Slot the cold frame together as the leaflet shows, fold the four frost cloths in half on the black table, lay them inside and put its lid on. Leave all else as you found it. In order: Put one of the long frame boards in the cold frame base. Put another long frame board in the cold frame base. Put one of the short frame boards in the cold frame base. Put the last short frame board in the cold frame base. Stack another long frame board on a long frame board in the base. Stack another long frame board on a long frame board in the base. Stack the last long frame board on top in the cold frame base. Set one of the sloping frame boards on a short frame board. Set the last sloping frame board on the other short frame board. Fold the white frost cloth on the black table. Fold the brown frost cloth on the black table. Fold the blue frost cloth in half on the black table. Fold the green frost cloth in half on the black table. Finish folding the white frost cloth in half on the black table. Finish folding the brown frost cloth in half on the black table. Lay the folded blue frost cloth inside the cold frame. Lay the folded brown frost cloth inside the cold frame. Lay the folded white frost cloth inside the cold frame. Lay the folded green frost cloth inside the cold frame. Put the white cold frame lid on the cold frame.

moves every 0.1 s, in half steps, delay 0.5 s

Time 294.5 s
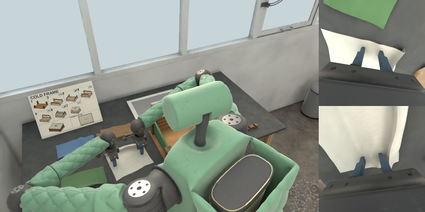C540 R460811509500600500452500588039e563716570 L421811488500600500452500587039e354734383

hold
L500498497500500500503
hold
R500498497500500500490 L502498499500500500490
R500500497 L502500499
R502502499 L502502499
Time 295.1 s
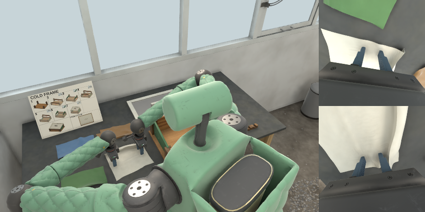C540 R460811509500600500452500588038e564716570 L421811488500600500451500587038e354734383

R502502499500500500490 L502502499500500500490
R502502499500500500490 L502502499500500500490
R502502499500500500490 L500502497500500500490
hold
